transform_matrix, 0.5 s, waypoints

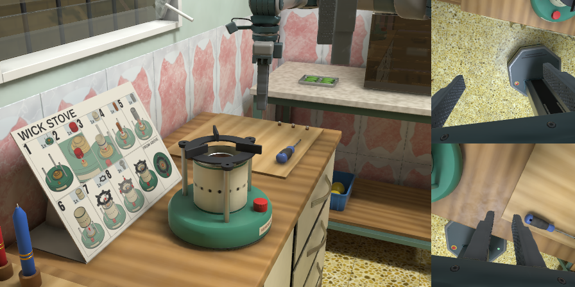R 514 -231 1069, 0 1 -100, -12 -99 -1, 30. L 435 273 1319, 0 0 -100, 0 -100 0, 128. Base. Camera 563 993 1455, 6 -92 -38, -100 -6 0
right matrix: 0.993 -0.118 0.005 0.514 -0.118 -0.993 0.007 -0.231 0.004 -0.007 -1.000 1.069; gripper: 0.030
left matrix: 1.000 0.000 -0.002 0.435 0.000 -1.000 -0.001 0.273 -0.002 0.001 -1.000 1.319; gripper: 0.128
base: 0.000 0.000 0.000

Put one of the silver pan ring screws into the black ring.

right matrix: 0.999 0.038 0.004 0.473 0.038 -0.999 -0.002 -0.437 0.004 0.002 -1.000 1.006
left matrix: 1.000 0.000 -0.002 0.435 0.000 -1.000 0.001 0.273 -0.002 -0.001 -1.000 1.319
